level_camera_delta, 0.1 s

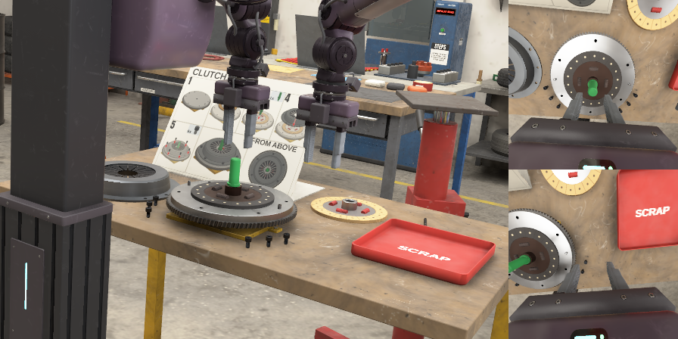R 163 322 1410, 0 100 0, 84 0 -54, 50. L -6 322 1517, 0 100 0, 85 0 -53, 40. Base. Camera 1296, 2 24 97, 100 -9 0

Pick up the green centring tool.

R500500500 L500507500
